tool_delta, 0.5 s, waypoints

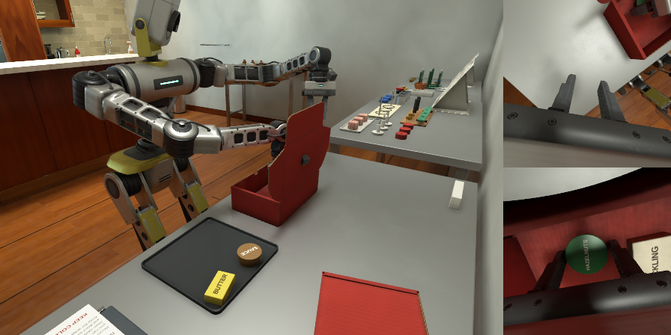R 109 481 837, 15 98 -10, -58 1 -81, 66. L 234 289 1073, -2 97 -26, -100 -5 -7, 35. Base. Camera 1301, -1 42 91, 100 1 0

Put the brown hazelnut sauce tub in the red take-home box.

R499545389500496500500 L500500500 B500500500
